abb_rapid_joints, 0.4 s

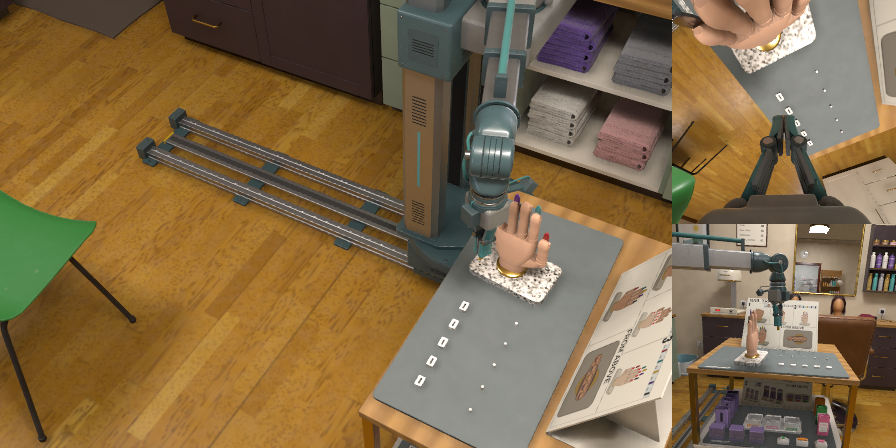R joints 70 91 123 124 0 -88 47, 293 -676 969, 2 -5 -100, 89 -45 4, 1. Torso joints 694. Base. Camera 652 -1618 2165, -40 53 -75, 84 53 -7
MoveAbsJ [70.2,91.0,122.6,124.2,0.1,-88.0,46.7], vmax, fine, tool0;
g_MoveTo 1.0;
Set_torso [693.6];
Set_base [0.0,0.0,0.0];

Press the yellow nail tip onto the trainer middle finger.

MoveAbsJ [67.9,96.0,109.9,111.5,0.3,-92.6,78.3], vmax, fine, tool0;
g_MoveTo 0.0;
Set_base [-0.1,0.0,0.0];
